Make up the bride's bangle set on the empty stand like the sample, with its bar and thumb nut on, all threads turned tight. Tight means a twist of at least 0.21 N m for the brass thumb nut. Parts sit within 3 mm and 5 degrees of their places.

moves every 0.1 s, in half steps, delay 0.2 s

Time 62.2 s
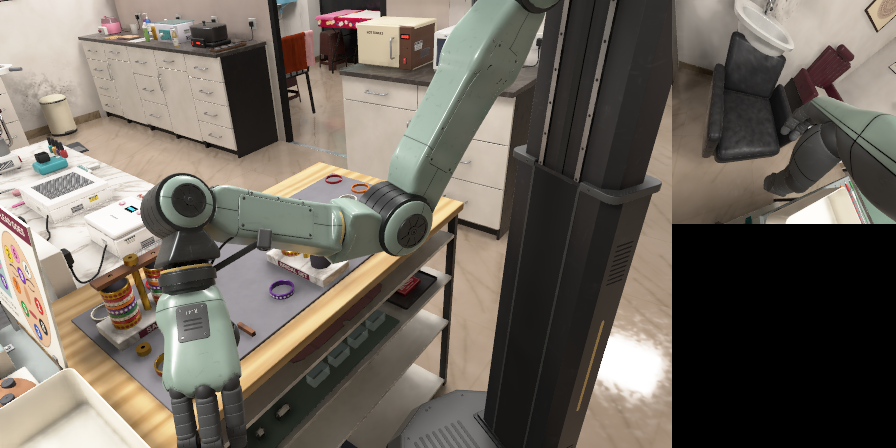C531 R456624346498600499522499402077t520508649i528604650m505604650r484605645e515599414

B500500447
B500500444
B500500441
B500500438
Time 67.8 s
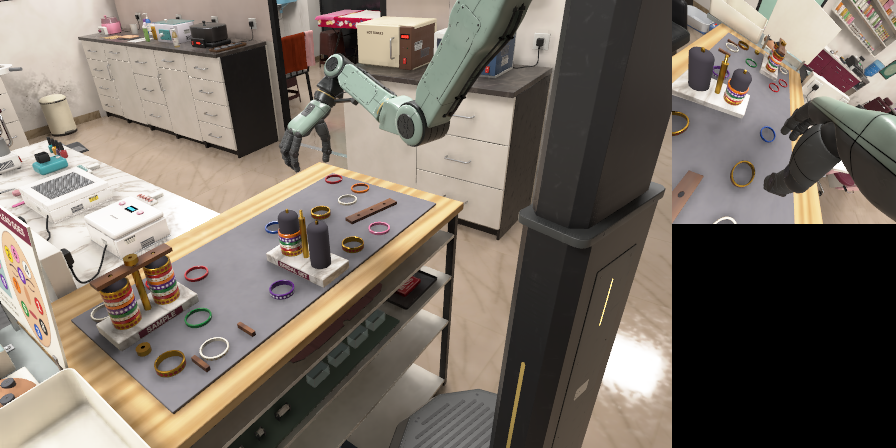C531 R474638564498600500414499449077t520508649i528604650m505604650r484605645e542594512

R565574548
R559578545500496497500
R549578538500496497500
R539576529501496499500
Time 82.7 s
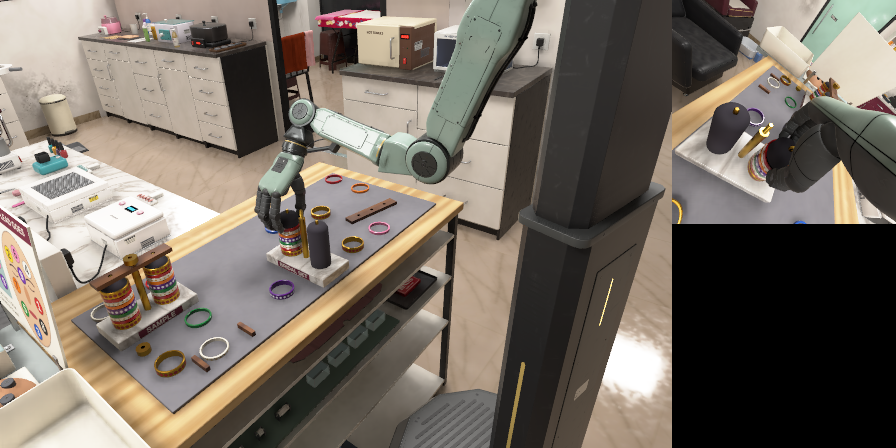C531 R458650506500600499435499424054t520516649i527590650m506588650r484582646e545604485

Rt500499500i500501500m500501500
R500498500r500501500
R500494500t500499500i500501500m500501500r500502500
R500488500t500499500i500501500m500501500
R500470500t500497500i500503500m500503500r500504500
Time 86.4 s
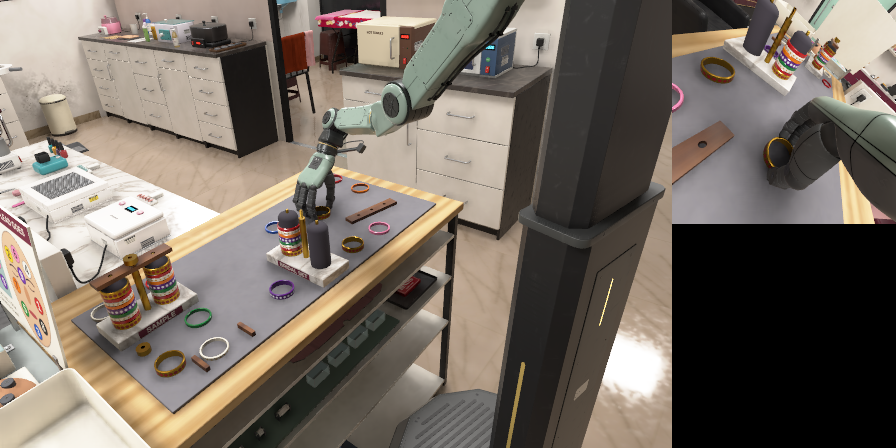C531 R475675562500600500435500424054t520519649i527592651m505591651r484590646e535585522

R500496500t500507500i500496500m500496500r500497500
R500492500t500506500
R500486500
R499468499m500496499
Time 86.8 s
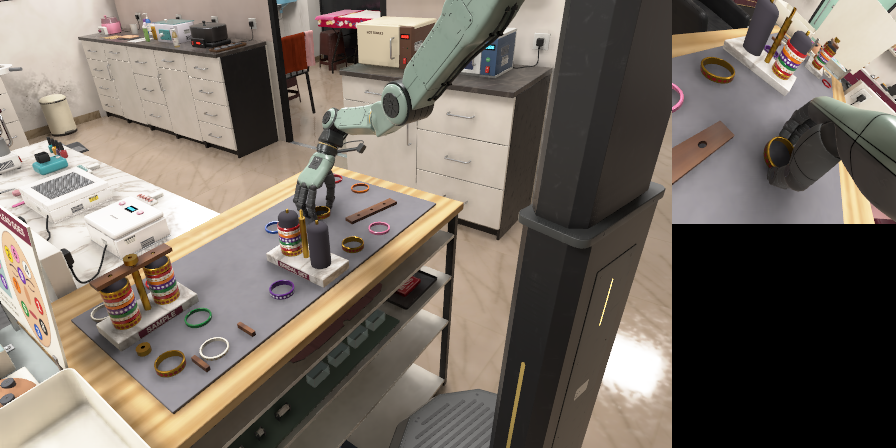C531 R475675562500600500435500424054t520520648i527593650m505592650r484588646e535585522

R497448494
R495438482
R492432468
R487432452
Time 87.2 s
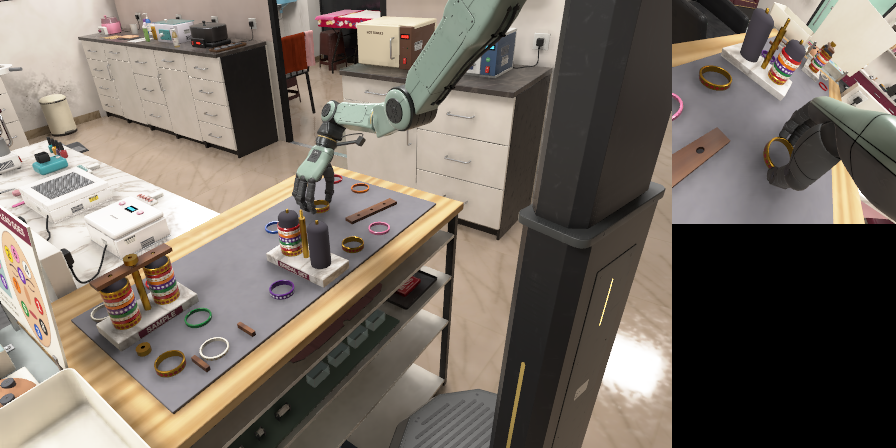C531 R475668561500600500435500424054t520519649i527592650m505591650r484586646e537588519

R481432438
R477432426
R474434417
R474438412
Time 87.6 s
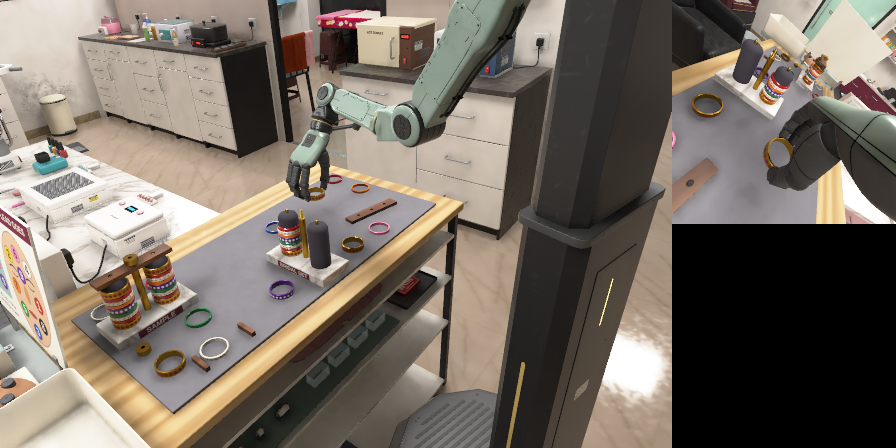C531 R472652552499600500435500424054t520519649i527592650m505591650r484586646e540595509

R472442407
R471446406
R470450403
R472458405
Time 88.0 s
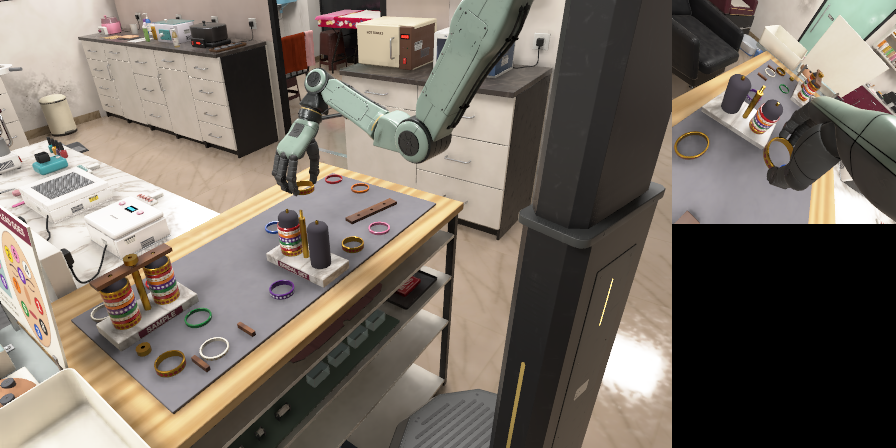C531 R467639533500600501435500424054t520519649i527592650m505591650r484586646e541599499

R474474412
R478496424
R486514454
R495522482
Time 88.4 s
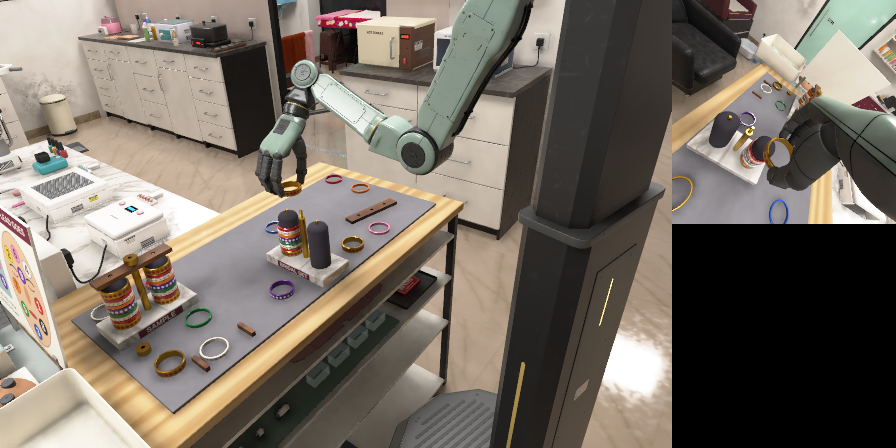C531 R461630513500600501435500424054t520519649i527592650m505591650r484586646e540602490

R500516497
hold
hold
hold
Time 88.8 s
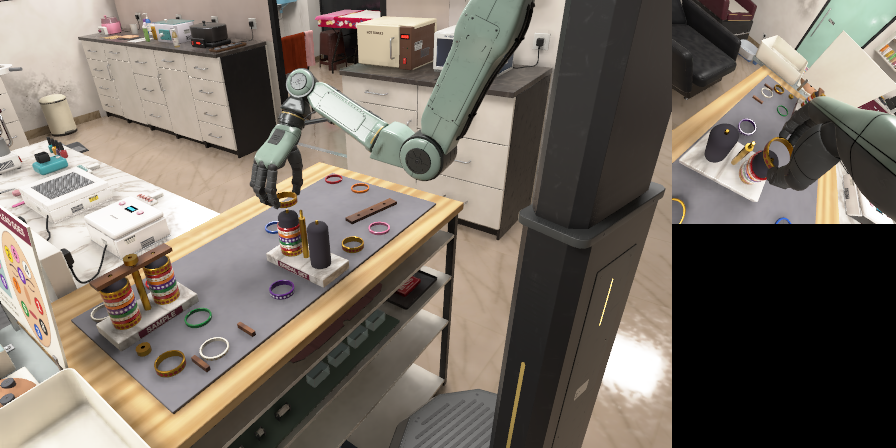C531 R459633506500600500435500424054t520519649i527592650m505591650r484586646e542603487

hold
R499506501
R500514503503500500500
R501528501
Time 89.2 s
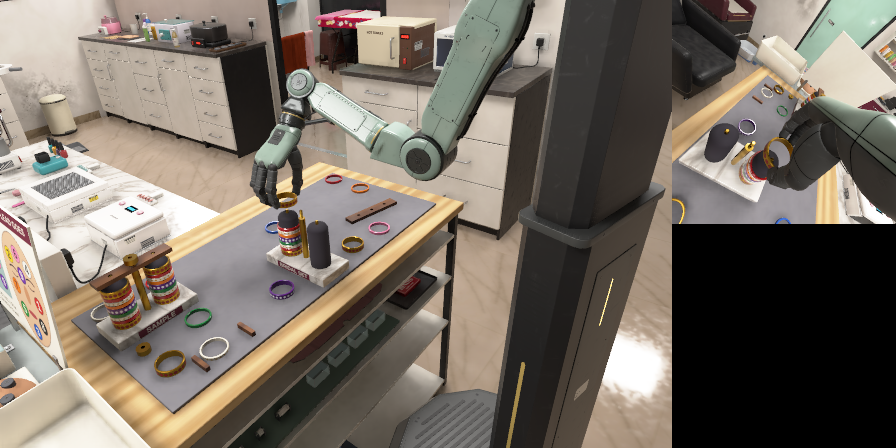C531 R459633506500600500435500424054t520519649i527592650m505591650r484586646e542603487

R503538500
R501544499
R500546500
R500538500
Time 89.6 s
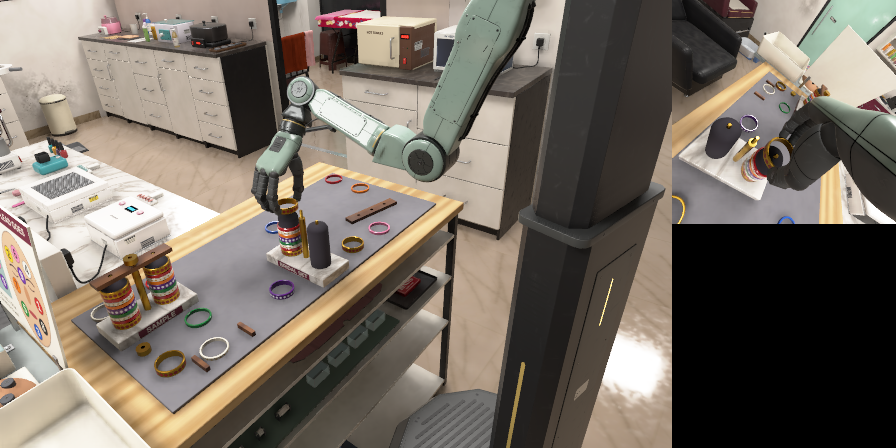C531 R459639507500600501435501424054t520519649i527592650m505591650r484586646e543604486

R500526500
R500512500
hold
hold
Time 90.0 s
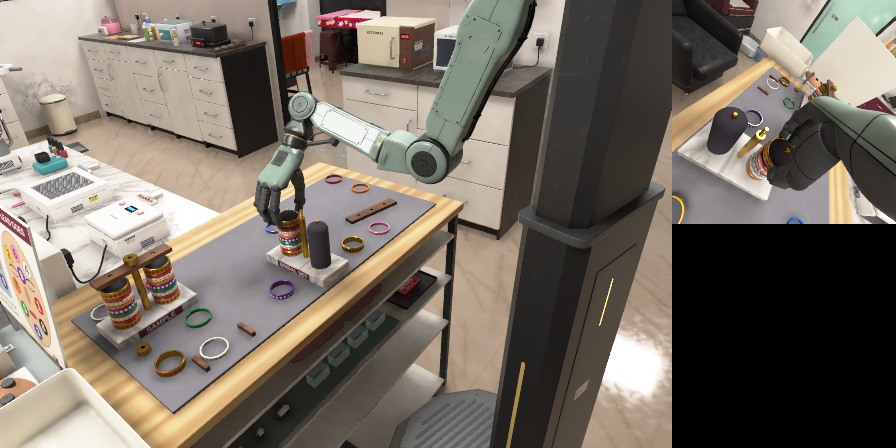C531 R459647507500600501435501424054t520519649i527592650m505591650r484586646e544604485

hold
Rt499505499i500498499m501497499
R500498500t500502500i500499500m500499500
Rt500499500i500501500m500501500
R500496500r500501500
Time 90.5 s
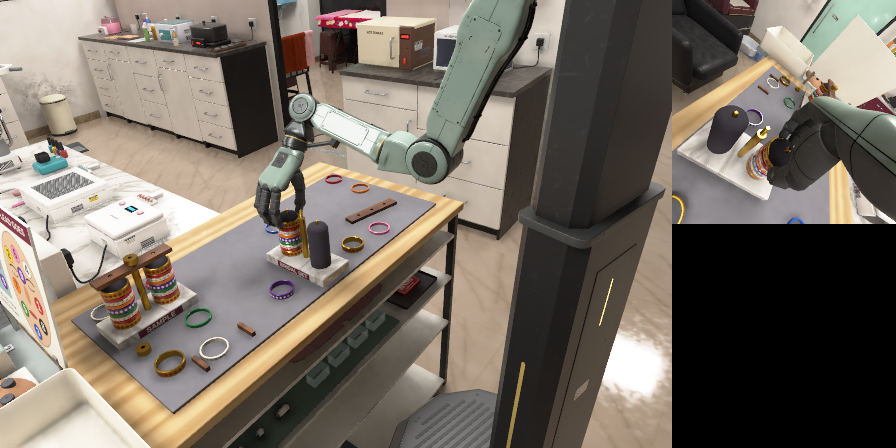C531 R459647507500600501435501424054t519519649i527592650m505591650r484586646e545604485

R500494500t500499500i500501500m500501500r500502500
R500490500t500499500i500501500m500501500
R500470500t500497500i500503500m500503500r500504500
R498452496t500494500i500506500m500507500r500508500
